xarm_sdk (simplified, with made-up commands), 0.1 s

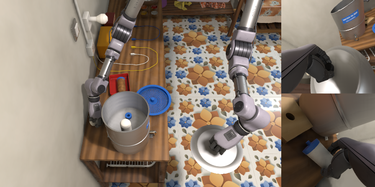R 426 -534 782, 17 -38 -91, 81 58 -9, 48, tips 15 15 124, 23 78 126, 5 78 125, -11 41 60, -27 38 55. L 601 99 976, 0 0 -100, -46 89 0, 25, tips 15 -26 124, 22 -65 125, 5 -67 125, -12 -59 122, -31 -60 109. Base. Camera 1018 -167 1923, -57 -9 -81, -10 99 -4
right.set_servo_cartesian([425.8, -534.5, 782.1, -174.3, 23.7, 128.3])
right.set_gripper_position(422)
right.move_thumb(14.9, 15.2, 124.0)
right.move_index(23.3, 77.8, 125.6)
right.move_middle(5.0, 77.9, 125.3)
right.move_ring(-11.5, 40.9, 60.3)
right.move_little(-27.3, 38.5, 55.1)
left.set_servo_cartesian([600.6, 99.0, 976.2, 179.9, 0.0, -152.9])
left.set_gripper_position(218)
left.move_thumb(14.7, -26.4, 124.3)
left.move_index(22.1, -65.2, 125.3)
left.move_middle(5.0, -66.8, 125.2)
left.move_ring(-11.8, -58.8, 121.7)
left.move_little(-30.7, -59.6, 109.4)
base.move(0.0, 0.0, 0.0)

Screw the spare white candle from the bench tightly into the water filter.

right.set_servo_cartesian([420.5, -525.1, 812.1, -176.1, 18.6, 127.1])
right.set_gripper_position(290)
right.move_thumb(15.0, 19.6, 123.6)
right.move_index(23.3, 75.4, 125.3)
right.move_middle(5.0, 75.4, 124.9)
right.move_ring(-11.4, 41.0, 60.1)
right.move_little(-27.1, 38.0, 55.4)
left.set_servo_cartesian([600.5, 98.5, 976.5, 179.9, 0.0, -152.9])
left.set_gripper_position(86)
left.move_thumb(18.3, -55.4, 114.2)
left.move_index(21.6, -52.7, 121.6)
left.move_middle(5.0, -52.4, 119.1)
left.move_ring(-12.1, -58.7, 121.7)
left.move_little(-30.5, -59.6, 109.4)
base.move(-0.2, 0.0, 0.0)
